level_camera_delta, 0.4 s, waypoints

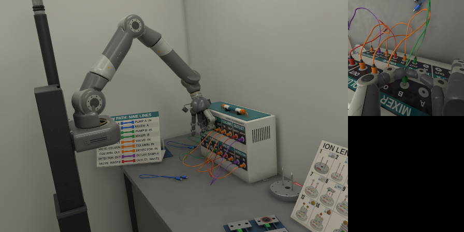R 123 490 1564, 23 94 -26, -43 34 84, 0, tips 0 -13 158, 30 117 164, 0 8 160, -30 111 167. Base. Camera 689, -3 25 97, 99 11 0

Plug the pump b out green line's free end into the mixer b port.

R500493505505493492501t500505497i500491505m500492495r500497503 B500500500
